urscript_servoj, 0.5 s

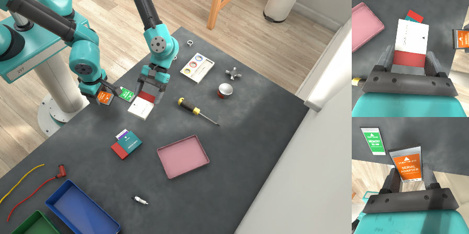R joints -23 41 106 -27 45 22, 602 -66 935, 1 0 -100, 38 -92 1, 53. L joints -8 51 75 37 45 86, 742 48 941, 18 -72 -67, -97 -24 0, 70. Camera 1104 -302 1708, -26 40 -88, 76 64 7
servoj([-0.3965, 0.7147, 1.8424, -0.4755, 0.7780, 0.3777]) # right
rq_move(111) # right
servoj([-0.1459, 0.8877, 1.3104, 0.6379, 0.7826, 1.5017]) # left
rq_move(66) # left

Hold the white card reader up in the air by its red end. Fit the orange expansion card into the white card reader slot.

servoj([-0.4008, 0.7757, 1.7098, -0.4360, 0.8393, 0.5415]) # right
rq_move(138) # right
servoj([-0.1893, 0.8974, 1.2784, 0.6271, 0.8284, 1.5163]) # left
rq_move(93) # left
